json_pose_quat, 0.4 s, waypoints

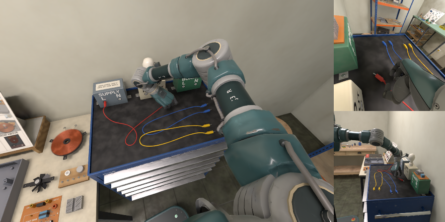R 587 -252 984, 28 -21 -94, -79 -60 -10, 13, tips 17 27 106, 17 66 107, 6 43 74, -10 40 66, -21 39 60. Base. Head -25 52. Camera 124 -35 1559, 56 -26 -79, -42 -91 0
{"arm": {"position": [0.587, -0.252, 0.984], "rotation": [0.032, 0.878, -0.445, 0.173], "gripper": 0.013, "thumb": [0.017, 0.027, 0.106], "index": [0.017, 0.066, 0.107], "middle": [0.006, 0.043, 0.074], "ring": [-0.010, 0.040, 0.066], "little": [-0.021, 0.039, 0.060]}, "base": [0.000, 0.000, 0.000], "head": [-0.429, 0.901]}

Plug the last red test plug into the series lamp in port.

{"arm": {"position": [0.599, -0.263, 0.979], "rotation": [0.031, 0.879, -0.443, 0.173], "gripper": 0.012, "index": [0.017, 0.067, 0.107], "middle": [0.006, 0.044, 0.074], "ring": [-0.010, 0.040, 0.065]}, "base": [-0.001, -0.001, 0.000]}
